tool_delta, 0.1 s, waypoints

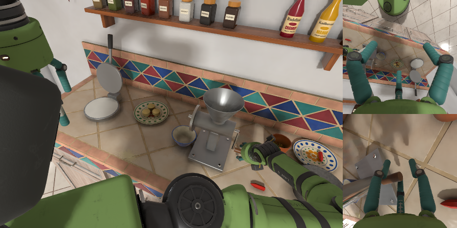R 330 675 488, 6 81 59, 94 16 -31, 48. L -218 223 254, 0 100 0, -94 0 -34, 102. Camera 718, 1 67 74, 100 -1 0

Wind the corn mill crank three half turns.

R500500494500500500500 L500499500
